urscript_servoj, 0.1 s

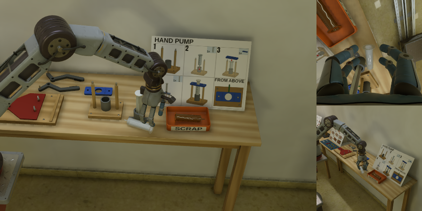R joints 64 45 81 0 53 140, 578 -591 92, 0 0 -100, -91 41 0, 49, tips 18 -33 147, 18 33 147, -18 33 147, -18 -33 146. Torso joints 384. Base. Camera -586 -608 1228, 73 0 -68, 3 -100 4
servoj([1.1199, 0.7897, 1.4164, 0.0003, 0.9311, 2.4450])
rq_move(155)
set_thumb([0.018, -0.033, 0.147])
set_index([0.018, 0.033, 0.147])
set_middle([-0.018, 0.033, 0.147])
set_ring([-0.018, -0.033, 0.146])
set_torso([0.384])
set_base([0.000, 0.000, 0.0000])

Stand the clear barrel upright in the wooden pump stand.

servoj([1.1199, 0.8005, 1.4226, 0.0002, 0.9121, 2.4431])
